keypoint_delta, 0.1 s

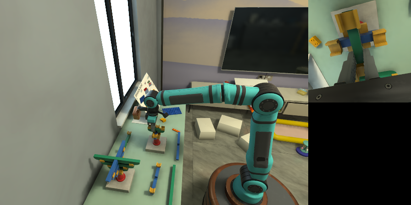R -16 737 796, 0 100 0, -19 0 -98, 15. Camera 1639, -1 56 83, 100 2 0

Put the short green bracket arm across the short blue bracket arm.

R500502500499500494502500508
